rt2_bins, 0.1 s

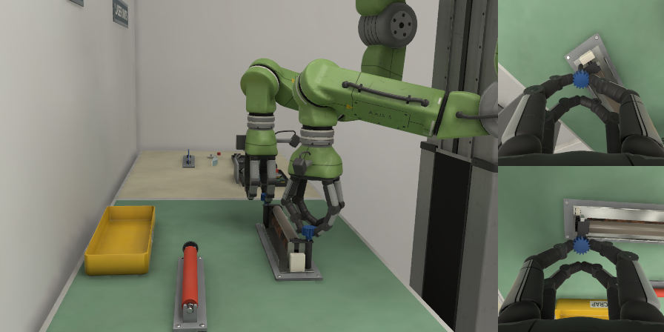R 310 -145 84, 0 -1 -100, 0 100 -1, 17, tips 19 -16 146, 18 18 146, -18 5 142, -18 -5 142. L 255 87 85, 0 0 -100, 78 -63 0, 17, tips 19 16 145, 18 -17 146, -18 -6 142, -18 4 142. Base. Camera 544 993 377, -18 -96 -19, -98 18 2

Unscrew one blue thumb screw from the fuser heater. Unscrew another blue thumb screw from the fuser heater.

0 126 131 128 128 128 174 250 128 127 128 128 129 128 128 129 128 128 127 128 131 127 128 128 129 174 250 128 128 128 128 128 128 128 128 128 128 128 128 128 128 128
